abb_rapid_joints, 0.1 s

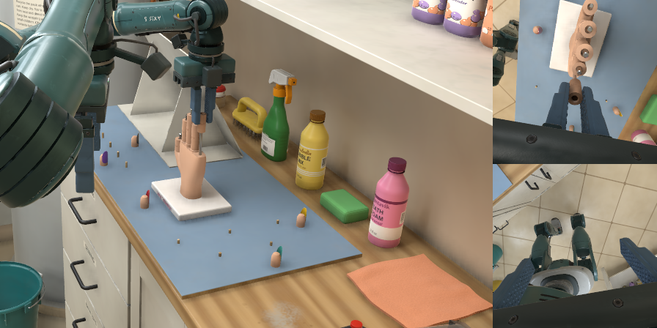R joints 133 45 -86 127 -45 97 -94, 253 -139 349, 0 0 -100, 0 -100 0, 110. L joints 92 67 -77 103 -86 104 -33, 435 353 216, 0 1 -100, 94 35 0, 16. Torso joints 448. Base. Camera 318 -960 735, 14 89 -42, 99 -12 7
T_ROB_R: MoveAbsJ [133.3,44.9,-86.4,127.1,-44.6,97.4,-93.7], vmax, fine, tool0;
T_ROB_R: g_MoveTo 110.0;
T_ROB_L: MoveAbsJ [91.8,67.3,-77.3,102.9,-86.3,104.0,-33.5], vmax, fine, tool0;
T_ROB_L: g_MoveTo 15.7;
Set_torso [447.7];
Set_base [0.0,0.0,0.0];

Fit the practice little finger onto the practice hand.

T_ROB_L: MoveAbsJ [90.1,67.8,-77.9,103.4,-87.3,102.0,-33.6], vmax, fine, tool0;
T_ROB_L: g_MoveTo 0.3;
Set_base [-0.1,0.1,0.0];
